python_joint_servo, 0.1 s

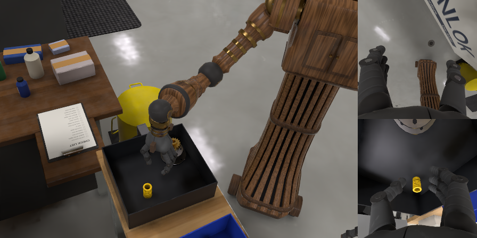R joints 36 30 68 -150 97 82, 649 -482 100, 18 5 -98, 3 100 6, 50, tips 0 -34 145, 23 33 147, 0 33 147, -23 33 147. L joints 51 0 59 0 -110 90, 700 237 138, 0 0 -100, 0 -100 0, 126, tips 0 76 145, 23 -74 147, 0 -74 147, -23 -74 147. Torso joints 877. Camera 1328 -207 1125, -65 -20 -73, -35 94 5
right.servo_j([0.636, 0.522, 1.185, -2.623, 1.692, 1.428])
right.gripper.move(0.050)
right.move_thumb(0.000, -0.034, 0.145)
right.move_index(0.023, 0.033, 0.147)
right.move_middle(0.000, 0.033, 0.147)
right.move_ring(-0.023, 0.033, 0.147)
left.servo_j([0.882, 0.000, 1.033, 0.000, -1.914, 1.571])
left.gripper.move(0.126)
left.move_thumb(0.000, 0.076, 0.145)
left.move_index(0.023, -0.074, 0.147)
left.move_middle(0.000, -0.074, 0.147)
left.move_ring(-0.023, -0.074, 0.147)
torso.move(0.877)

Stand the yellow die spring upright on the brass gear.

right.servo_j([0.763, 0.472, 0.978, -2.686, 1.563, 1.277])
right.gripper.move(0.042)
right.move_thumb(0.000, -0.031, 0.145)
right.move_index(0.023, 0.031, 0.147)
right.move_middle(0.000, 0.032, 0.147)
right.move_ring(-0.023, 0.031, 0.147)
left.servo_j([0.878, 0.000, 1.041, -0.001, -1.919, 1.571])
